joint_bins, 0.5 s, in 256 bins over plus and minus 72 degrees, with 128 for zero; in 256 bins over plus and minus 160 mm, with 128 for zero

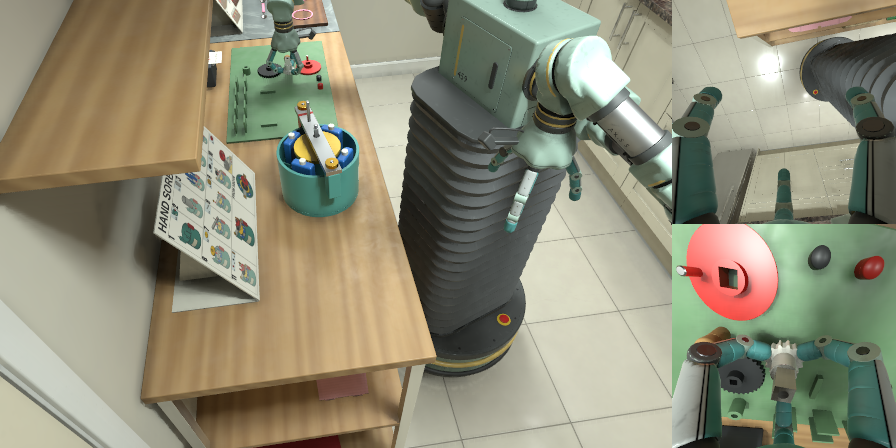R joints 60 94 -81 84 -110 83 99, 304 -658 910, 0 0 -100, 67 75 0, 31, tips 0 -23 132, 20 12 132, -21 12 131. L joints 101 73 -58 132 -128 162 -93, 276 344 1189, 0 0 -100, 1 -100 0, 142, tips 0 82 147, 71 -41 147, -71 -41 147. Torso joints 417. Base. Camera 823 716 1780, -29 -59 -75, -88 47 -3

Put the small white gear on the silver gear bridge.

131 132 142 146 117 150 103 29 128 128 128 128 128 128 128 128 128 128 128 128 128 128 128 128 255 128 128 128 128 128 128 128 128 128 128 128 128 128
